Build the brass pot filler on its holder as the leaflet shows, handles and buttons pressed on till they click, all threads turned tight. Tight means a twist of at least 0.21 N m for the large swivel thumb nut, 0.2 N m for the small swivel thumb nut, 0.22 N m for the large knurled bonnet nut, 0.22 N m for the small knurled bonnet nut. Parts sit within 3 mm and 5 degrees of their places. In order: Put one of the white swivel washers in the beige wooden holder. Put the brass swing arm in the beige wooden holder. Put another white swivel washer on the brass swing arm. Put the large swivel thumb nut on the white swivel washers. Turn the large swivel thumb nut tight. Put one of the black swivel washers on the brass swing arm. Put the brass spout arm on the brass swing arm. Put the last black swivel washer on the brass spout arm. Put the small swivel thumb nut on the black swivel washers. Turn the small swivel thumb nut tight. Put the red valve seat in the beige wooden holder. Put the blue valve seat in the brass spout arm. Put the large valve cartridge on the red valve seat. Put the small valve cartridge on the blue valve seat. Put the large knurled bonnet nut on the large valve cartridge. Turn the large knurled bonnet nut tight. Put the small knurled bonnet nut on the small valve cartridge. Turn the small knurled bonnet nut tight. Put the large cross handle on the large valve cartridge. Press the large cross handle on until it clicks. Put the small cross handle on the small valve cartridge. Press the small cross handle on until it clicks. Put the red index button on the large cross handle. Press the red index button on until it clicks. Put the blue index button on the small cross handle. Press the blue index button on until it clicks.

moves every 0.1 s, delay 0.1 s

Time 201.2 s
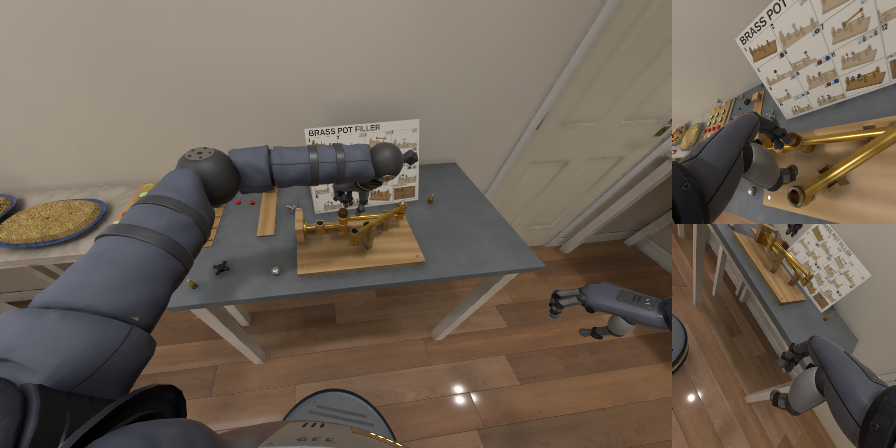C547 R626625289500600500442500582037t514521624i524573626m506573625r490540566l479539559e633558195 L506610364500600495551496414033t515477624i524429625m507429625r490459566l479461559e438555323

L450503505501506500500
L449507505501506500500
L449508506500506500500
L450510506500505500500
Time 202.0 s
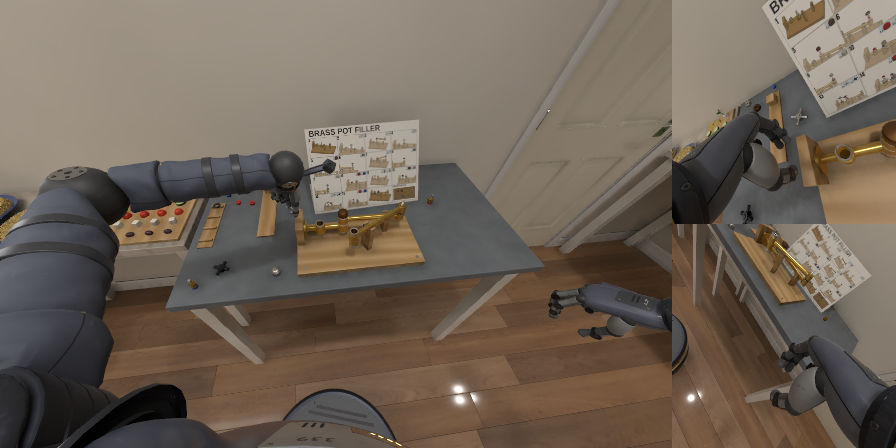C547 R626627289500600500442500582037t514521624i524573626m506573625r490540566l479539559e633559195 L463618370500600497535497406033t515477624i524429625m507429625r490459566l479461559e398559310

L474506505500503500500
L483504504
L492502502
hold
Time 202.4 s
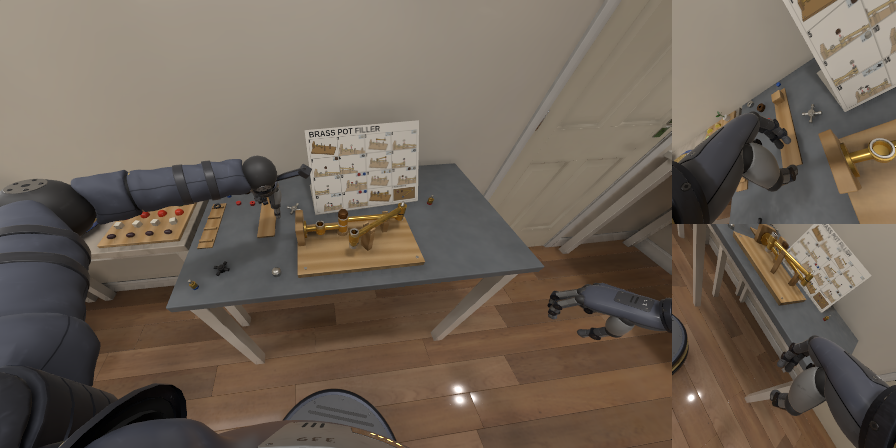C547 R626627289500600500442500582037t514521624i524573626m506573625r490540566l479539559e633559195 L453621372500600497532498405033t515477624i524429625m507429625r490459566l479461559e393559306

hold
hold
hold
B504500502
B514500507
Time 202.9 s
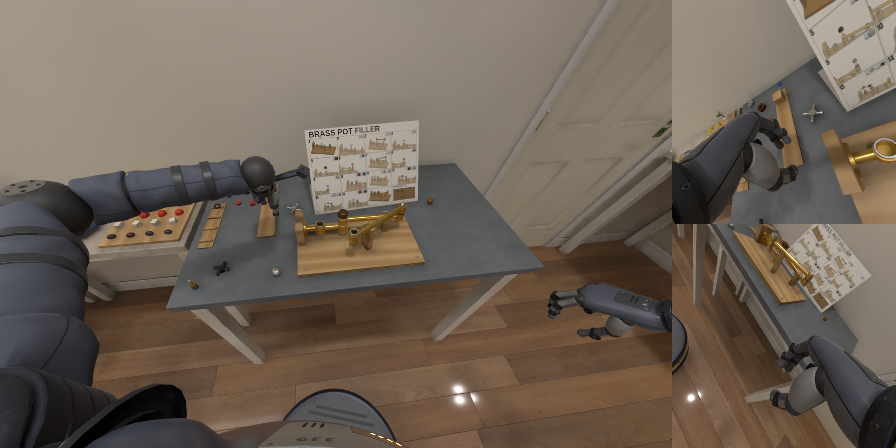C547 R626627289500600500442500582037t514521624i524573626m506573625r490540566l479539559e633559196 L453620372500600498532498405033t515477624i524429625m507429625r490459566l479461559e393559306

L500501501 B529500514
B543501520
B552501524
B557501525
